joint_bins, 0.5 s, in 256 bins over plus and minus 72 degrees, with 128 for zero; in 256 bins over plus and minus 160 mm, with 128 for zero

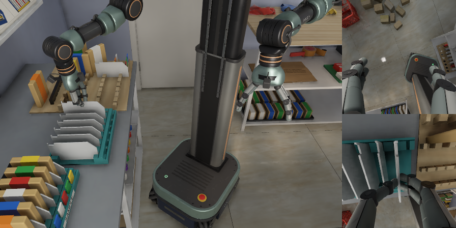R joints 8 9 76 8 -93 141, 425 -303 124, -14 -1 -99, -79 -61 11, 0, tips 0 -9 145, 12 7 147, -12 8 146. L joints -49 17 136 0 -79 116, 204 308 221, 16 16 -98, 21 -97 -12, 126, tips 0 75 145, 12 -74 147, -12 -74 147. Torso joints 935. Base. Camera 881 442 741, -62 -44 -65, -58 82 0

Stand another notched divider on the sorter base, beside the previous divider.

133 129 113 132 135 125 0 128 128 128 128 128 128 128 128 128 128 128 128 128 128 128 255 128 128 128 128 128 128 128 128 128 128 128 128 128
